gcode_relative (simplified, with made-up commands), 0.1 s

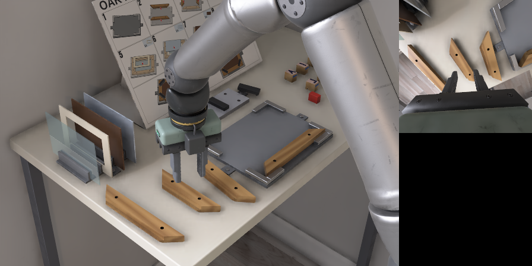R 528 -57 916, 0 -1 -100, -44 -90 1, 38. Camera -93 570 1665, 55 -58 -60, -72 -69 0

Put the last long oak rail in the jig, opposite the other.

G91 G1 X6.1 Y20.7 Z0.7 A0.3 B-0.3 C5.7 S37.8
